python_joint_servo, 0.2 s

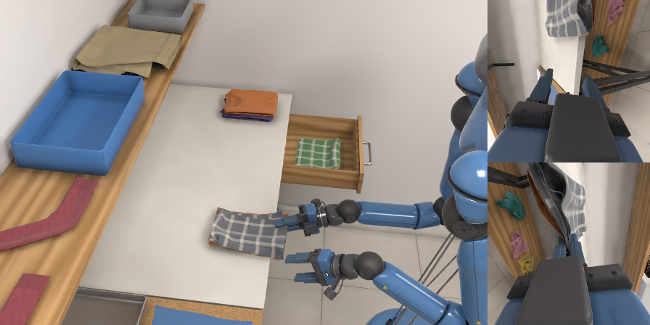R joints -21 -9 106 2 -22 -92, 564 -28 779, 90 36 -24, 22 8 97, 11. L joints -9 -25 136 -5 -48 -85, 466 168 822, 89 -8 -45, -45 4 -89, 60. Torso joints 525. Base. Camera 274 1297 2083, 23 -75 -62, -95 -31 2
right.servo_j([-0.366, -0.148, 1.856, 0.032, -0.376, -1.598])
right.gripper.move(0.011)
left.servo_j([-0.160, -0.438, 2.371, -0.088, -0.831, -1.482])
left.gripper.move(0.060)
torso.move(0.525)
base.move(0.000, 0.000, 0.000)

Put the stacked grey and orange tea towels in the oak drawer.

right.servo_j([-0.366, -0.154, 1.860, 0.008, -0.375, -1.573])
right.gripper.move(0.000)
left.servo_j([-0.328, -0.462, 2.267, -0.428, -0.660, -1.128])
left.gripper.move(0.065)
